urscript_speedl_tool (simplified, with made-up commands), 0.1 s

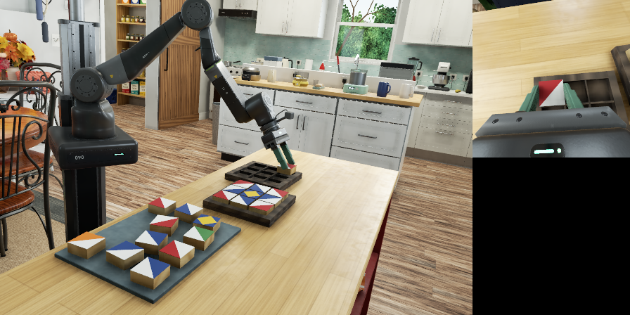R 206 365 1207, 49 82 -30, -51 0 -86, 49. Base. Camera 422, 2 28 96, 100 -8 0

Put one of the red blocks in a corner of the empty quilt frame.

speedl(in_tool([-0.011, 0.004, 0.027, 0.00, 0.00, 0.00]), a=5)
rq_move(167)
set_base([0.000, 0.000, 0.00])
